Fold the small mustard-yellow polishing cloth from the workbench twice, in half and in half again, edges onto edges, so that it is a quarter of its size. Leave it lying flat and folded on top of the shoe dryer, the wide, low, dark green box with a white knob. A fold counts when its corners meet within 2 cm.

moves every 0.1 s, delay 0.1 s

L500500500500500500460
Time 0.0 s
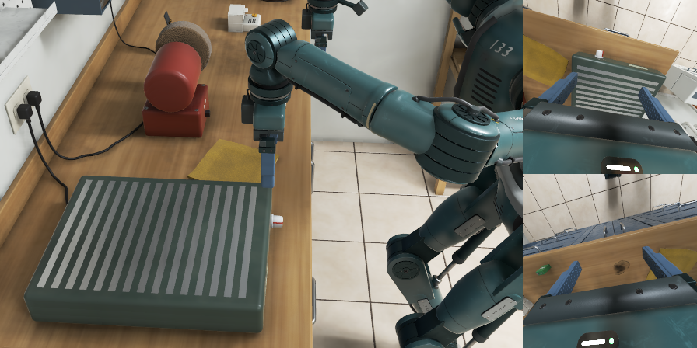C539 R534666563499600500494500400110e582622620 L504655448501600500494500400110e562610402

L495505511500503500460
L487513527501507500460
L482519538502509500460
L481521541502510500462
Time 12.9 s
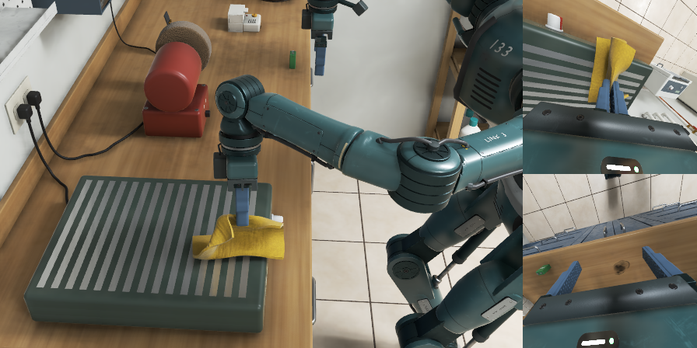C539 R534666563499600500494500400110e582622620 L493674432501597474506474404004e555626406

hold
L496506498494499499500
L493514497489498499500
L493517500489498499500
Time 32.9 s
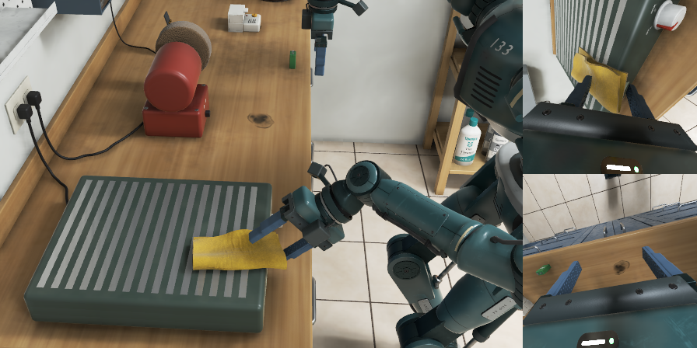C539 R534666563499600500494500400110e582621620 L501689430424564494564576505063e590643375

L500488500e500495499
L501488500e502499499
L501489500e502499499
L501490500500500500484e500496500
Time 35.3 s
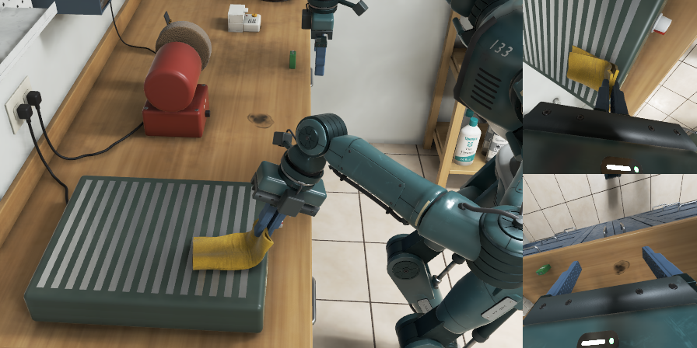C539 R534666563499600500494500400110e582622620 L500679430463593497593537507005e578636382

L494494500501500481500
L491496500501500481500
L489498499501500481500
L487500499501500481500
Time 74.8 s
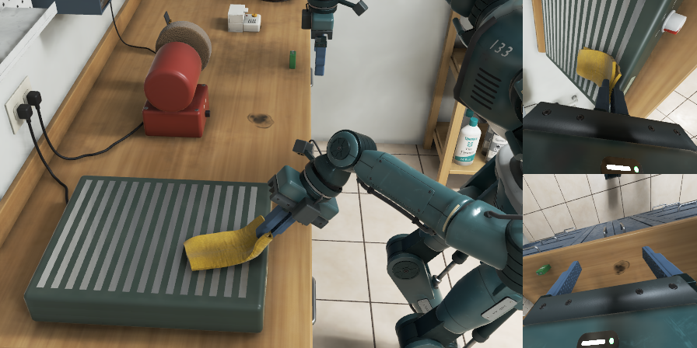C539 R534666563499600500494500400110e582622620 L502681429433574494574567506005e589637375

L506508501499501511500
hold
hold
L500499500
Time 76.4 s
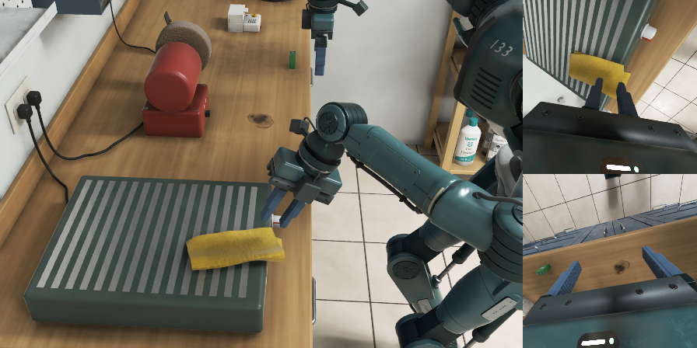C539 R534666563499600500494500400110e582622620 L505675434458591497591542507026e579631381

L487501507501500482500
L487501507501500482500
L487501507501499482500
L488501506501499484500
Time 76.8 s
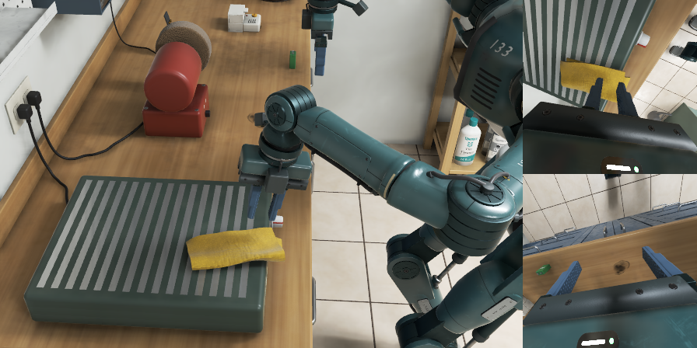C539 R534666563499600500494500400110e582622620 L499675437488599499599512507026e564629394

L492500504501500490500
L497500501
hold
hold
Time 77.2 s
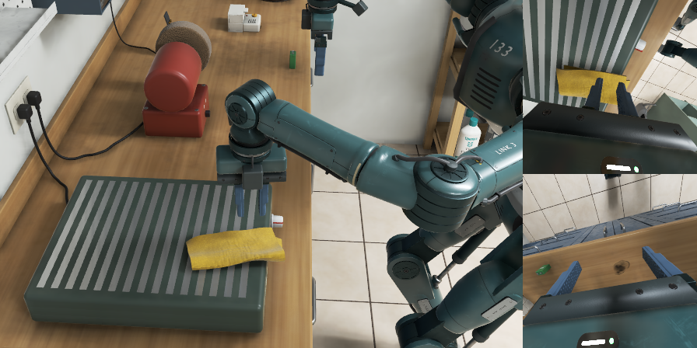C539 R534666563499600500494500400110e582622620 L496675439500600500600499507026e559629399

L498501499499507500513
L497501499499515500500
L496501499500519500500
L496501499500519499500
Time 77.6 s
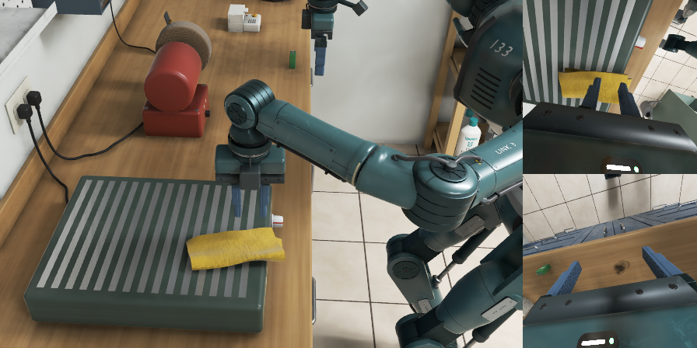C539 R534666563499600500494500400110e582622620 L496675438500600499600500497036e559629400

L496501498499518499500
L496501499499518500500
L496501498499518500500
L496501498500518500500
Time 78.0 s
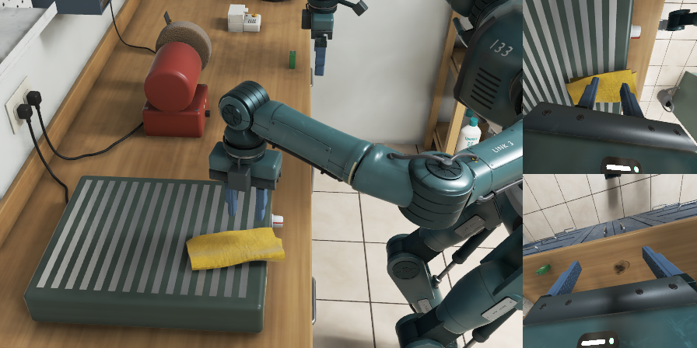C539 R534666563499600500494500400110e582622620 L494675438501600499595499469039e558629401

L496501499500518499500
L496501499499518499500
L496501499499519500500
L496501498499519500500
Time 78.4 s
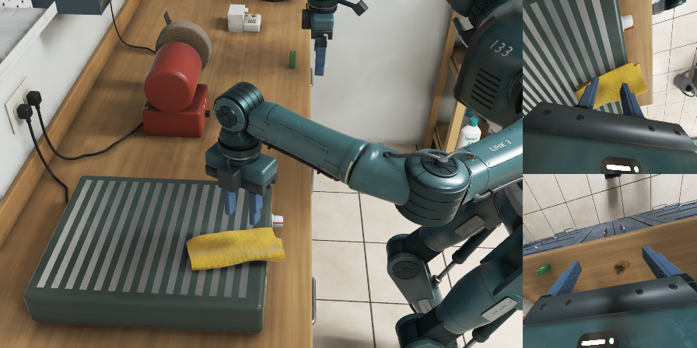C539 R534666563499600500494500400110e582622620 L492676437502600498583498445039e557629403

L496501498500518499500
L496501499500518499500
L496501499499518500500
L496501499499518500500
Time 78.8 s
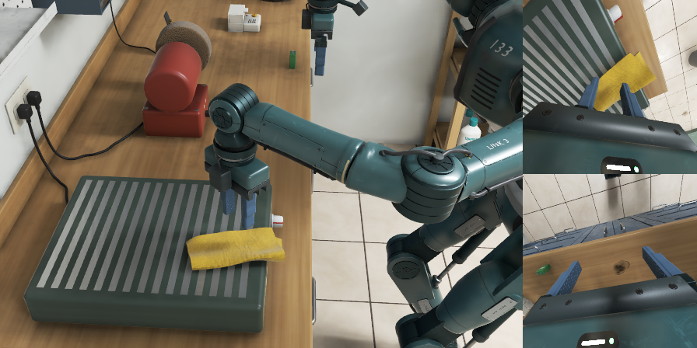C539 R534666563499600500494500400110e582622620 L490676437502600497562497422039e556629404

L496501499500518500500
L496501498500518500500
L496505498499518499500
L496511499499518499500
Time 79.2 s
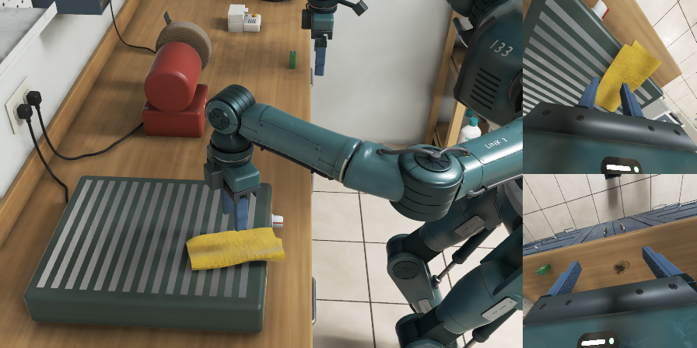C539 R534666563499600500494500400110e582622620 L489677436501600497542497409039e556629405

L496518499499516500500
L497521499500513500500
L498519500500508500500
L499515500
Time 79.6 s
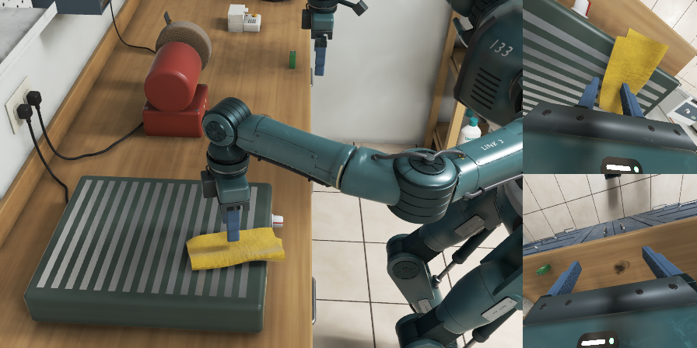C539 R534666563499600500494500400110e582622620 L487683435501600496519496402039e555632406

L500507500
hold
L500502500
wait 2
L500501500
L500500500500500500486
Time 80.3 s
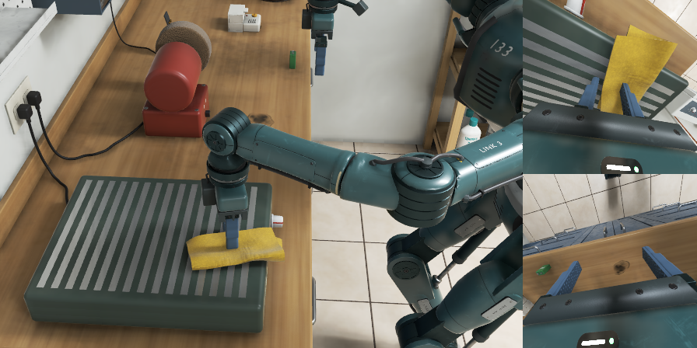C539 R534666563499600500494500400110e582622620 L487687436500600495517495401039e555633406

hold
hold
hold
L500501500502500500500
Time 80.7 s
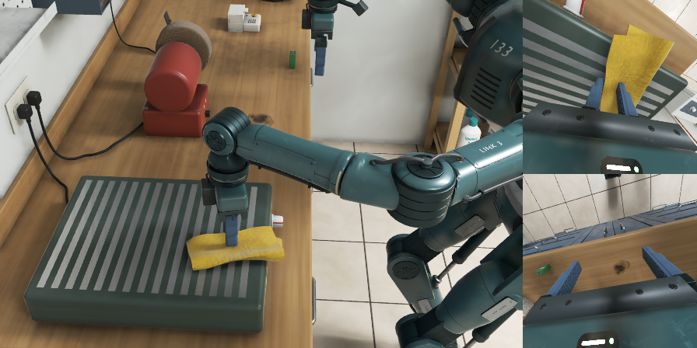C539 R534666563499600500494500400110e582622620 L487687435500600495516495401025e555633406

L500501500508500501500
L500500500514500502495
L500499499517500502500
L500500499518500503492
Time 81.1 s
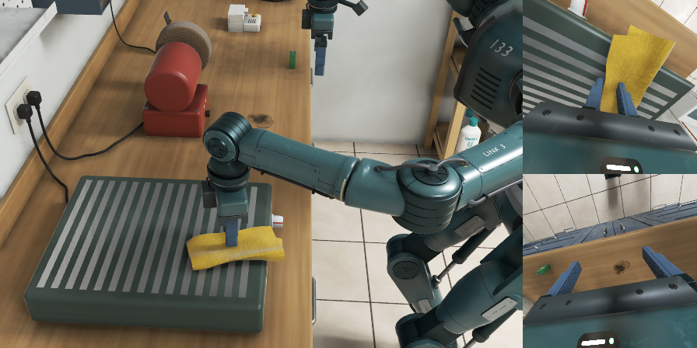C539 R534666563499600500494500400110e582622620 L487686435499600505516505402024e557634403

L501501498518499503500
L501501496516499503494
L501502495
L500502497500500500495
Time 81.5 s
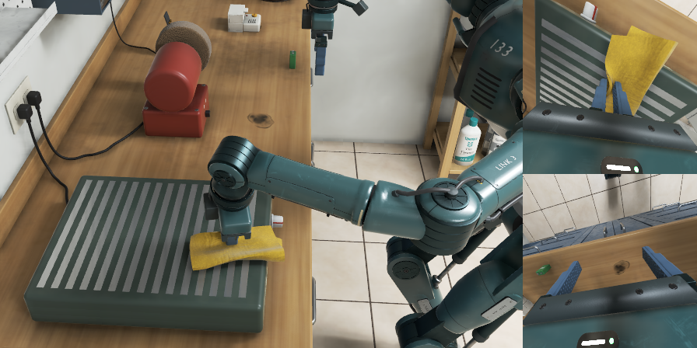C539 R534666563499600500494500400110e582622620 L487686435494595530516530406011e562638396

L500504496495500498495
L500503497494500498500
hold
L501501496497500500500
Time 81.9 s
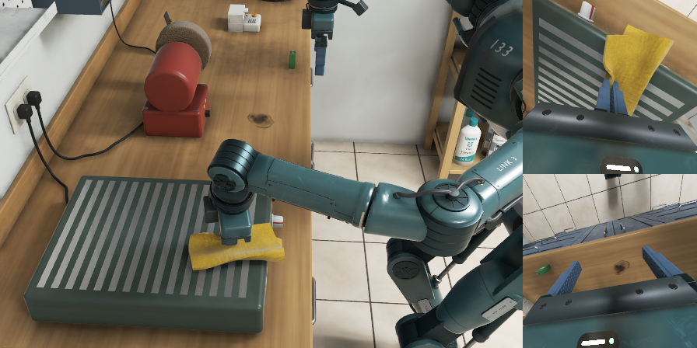C539 R534666563499600500494500400110e582622620 L488686434496596526516527405003e561637397

L501495495493502499500
L502487493487503498500
L501482494484504498500
L502481495484505498500
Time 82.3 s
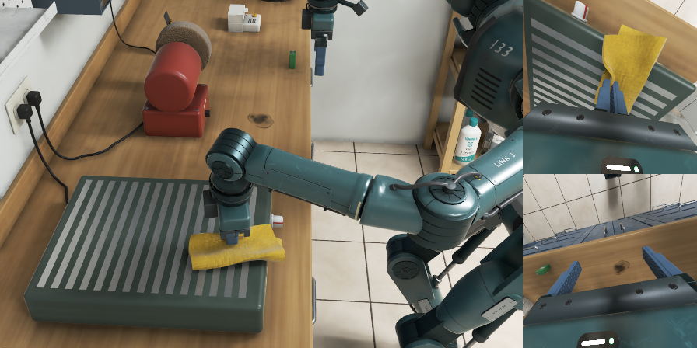C539 R534666563499600500494500400110e582622620 L488684432498599517514517402003e560635398

L503484494484506498500
L503488493485507499500
L504492494485507500500
L504497496485507500500
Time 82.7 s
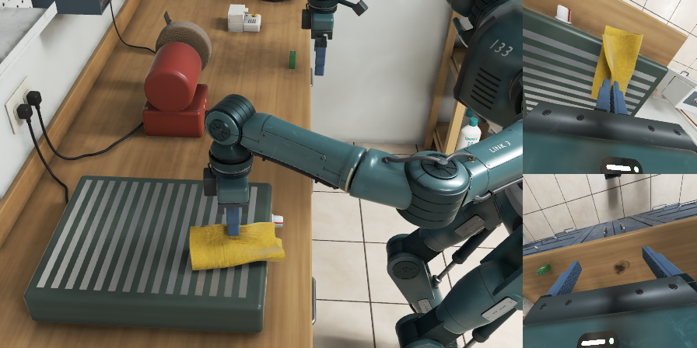C539 R534666563499600500494500400110e582622620 L489676429500600491504491400003e557629403

L502504501486505499500e494494510
L501511505487502500500
L500514508487501500500
L500514508488501500500
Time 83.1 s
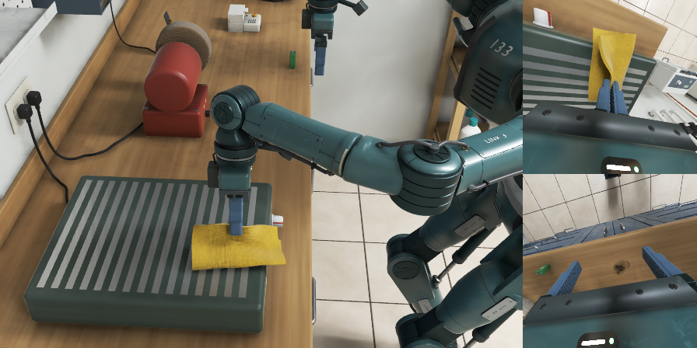C539 R534666563499600500494500400110e582622620 L490678429499596473498473404003e555627406

L500509505493500500500
hold
hold
hold
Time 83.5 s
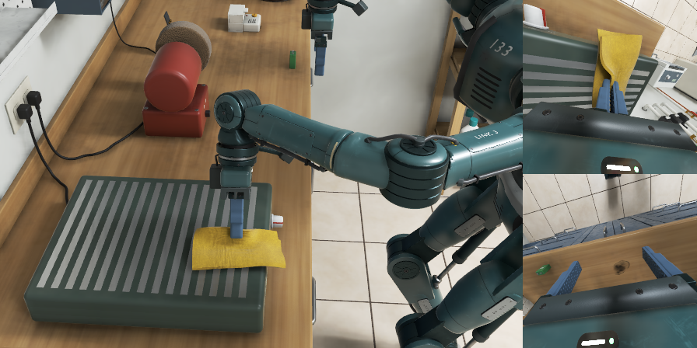C539 R534666563499600500494500400110e582622620 L490682431499593462497462407003e553628410

hold
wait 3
L499502503498503500500
L499504507497505500500
L498505509496506500500
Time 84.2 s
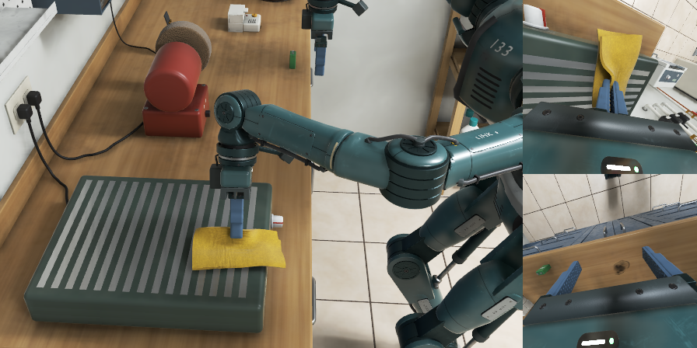C539 R534666563499600500494500400110e582622620 L490682432499592462496462408003e553628410

L498505508496506501517
L499504505
hold
hold
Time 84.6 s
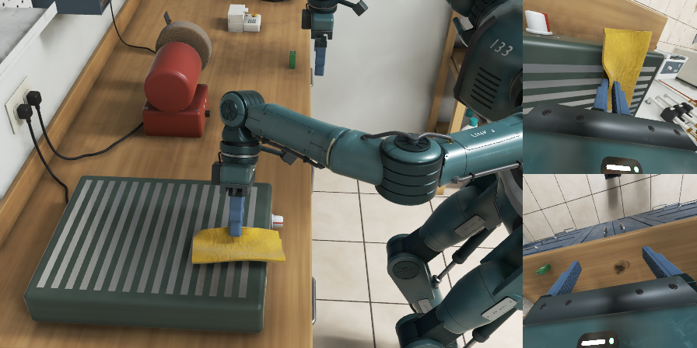C539 R534666563499600500494500400110e582622620 L490684435495591458489457410018e552629412

hold
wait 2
L501492503
L502484506501499500534
L503483505504495503500
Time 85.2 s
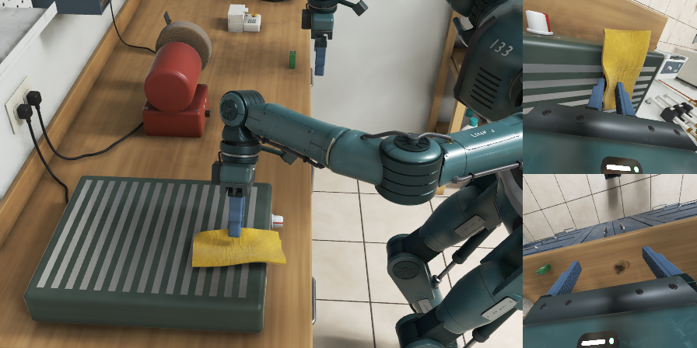C539 R534666563499600500494500400110e582622620 L490683435495591458490458410020e552628413

L504486502507491506500
L504489499509488508500
L504489498510487509500
L505490497510487509500
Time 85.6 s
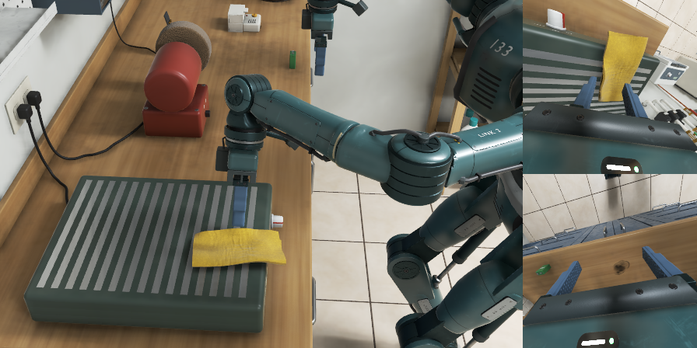C539 R534666563499600500494500400110e582622620 L491676437491594467506467406054e555626407

L506491497510488508500
L506495497510488508500
L506498497509487509500
L506499497509487509500
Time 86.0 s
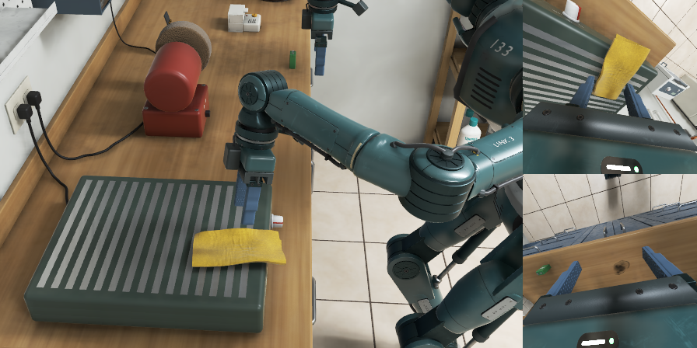C539 R534666563499600500494500400110e582622620 L493673436485596477525481405054e559626400

L506500497510487508500
L506500497510487508500
L507500497510487509500
L507500497510488509500
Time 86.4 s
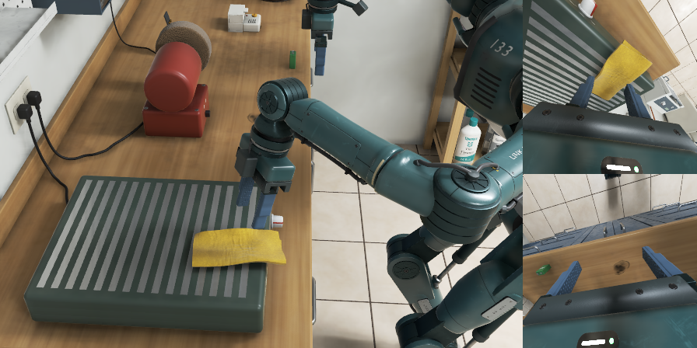C539 R534666563499600500494500400110e582622620 L496673434476596487545499410054e565629392

L506500497510488509500
L506500497510487509500
L506500497510487508500
L507500497510488508500
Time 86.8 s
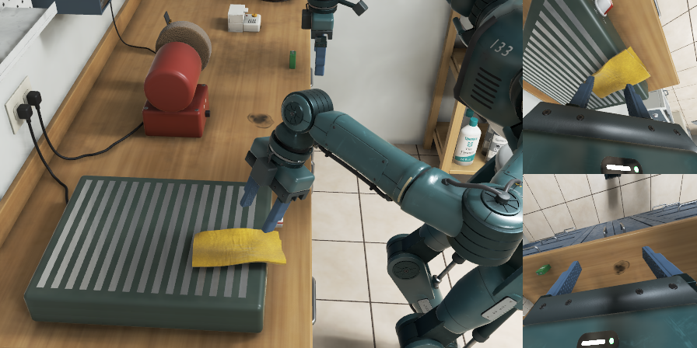C539 R534666563499600500494500400110e582622620 L499673433465593495560519422054e573631385

L507500498509488509500
L506500497509488509500
L506501497510488508500
L507500497510487508500
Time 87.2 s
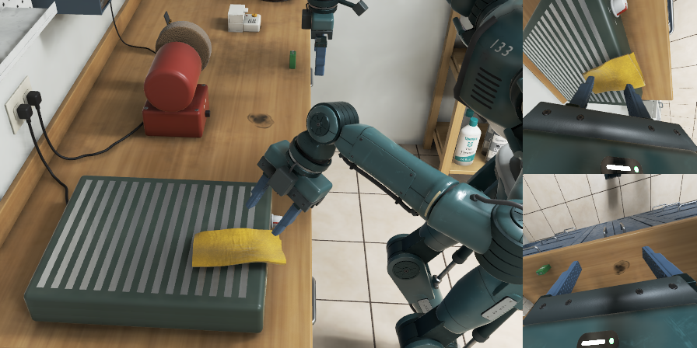C539 R534666563499600500494500400110e582622620 L502673432452588501570539440054e583633378

L507500497510487509500
L507501497510488509500
L507503497510488509500
L507505497509487509500
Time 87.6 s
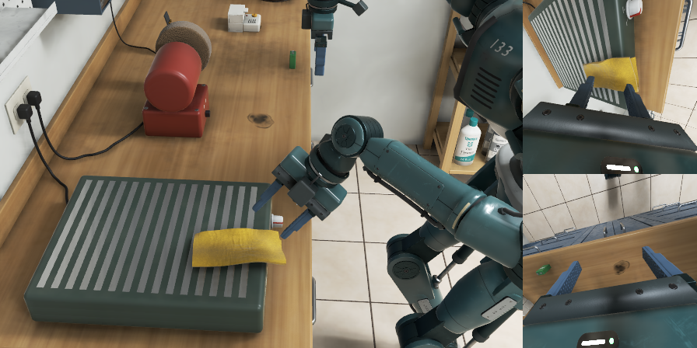C539 R534666563499600500494500400110e582622620 L505673431442581503573554458054e589634375

L507506496509487508500
L508505496510487508500
L508505497510487509500
L508505497510487509500
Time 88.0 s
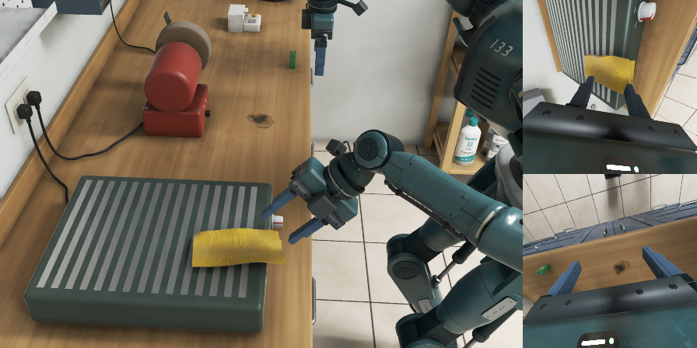C539 R534666563499600500494500400110e582622620 L508675429431573502571568481054e596635372

L507505497509488508500
L504503498506493505500
hold
L500500500
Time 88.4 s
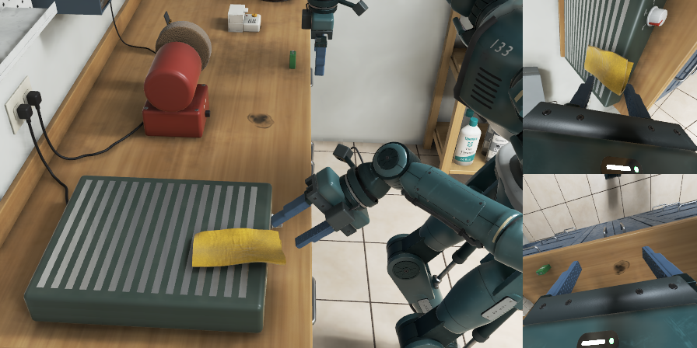C539 R534666563499600500494500400110e582622620 L511677428424564498564576501054e600636371

hold
L500501500500500500515
L496506502
L493514504
L495524503
